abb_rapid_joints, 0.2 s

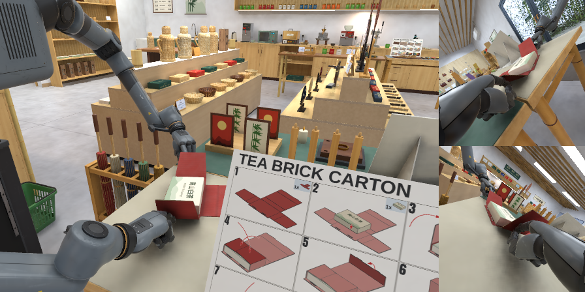R joints 17 40 -63 81 -47 19 81, 439 -2 -3, 8 39 -92, 40 83 39, 0, tips 35 77 94, 29 108 121, 6 40 65, -13 38 60. L joints -16 72 -43 82 4 40 39, 360 391 -5, 22 -32 -92, -68 62 -38, 0, tips 35 -78 94, 29 -110 121, 6 -40 65, -13 -38 59. Torso joints 763. Base. Camera 690 -467 473, -21 89 -40, 97 23 1
T_ROB_R: MoveAbsJ [17.5,39.9,-63.4,80.8,-46.8,19.0,80.7], vmax, fine, tool0;
T_ROB_R: g_MoveTo 0.0;
T_ROB_R: Set_thumb [35.3,77.3,94.4];
T_ROB_R: Set_index [29.4,108.4,121.0];
T_ROB_R: Set_middle [5.6,40.1,65.0];
T_ROB_R: Set_ring [-13.0,37.7,59.6];
T_ROB_L: MoveAbsJ [-15.9,71.7,-42.9,82.3,4.2,40.4,39.3], vmax, fine, tool0;
T_ROB_L: g_MoveTo 0.0;
T_ROB_L: Set_thumb [35.0,-77.6,94.2];
T_ROB_L: Set_index [29.5,-109.8,120.8];
T_ROB_L: Set_middle [5.6,-40.4,64.8];
T_ROB_L: Set_ring [-13.0,-37.6,59.3];
Set_torso [762.9];
Set_base [0.0,0.0,0.0];

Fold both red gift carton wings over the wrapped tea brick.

T_ROB_R: MoveAbsJ [17.8,35.8,-63.3,76.3,-46.3,21.5,77.1], vmax, fine, tool0;
T_ROB_R: Set_thumb [35.3,77.4,94.6];
T_ROB_R: Set_index [29.7,109.9,120.5];
T_ROB_R: Set_middle [5.6,40.2,64.9];
T_ROB_R: Set_ring [-12.9,37.7,59.5];
T_ROB_L: MoveAbsJ [-12.1,69.2,-45.9,79.2,2.1,42.1,39.2], vmax, fine, tool0;
T_ROB_L: Set_thumb [35.3,-76.9,94.0];
T_ROB_L: Set_index [29.8,-110.1,120.6];
T_ROB_L: Set_middle [5.6,-40.5,64.7];
T_ROB_L: Set_ring [-12.8,-37.6,59.2];
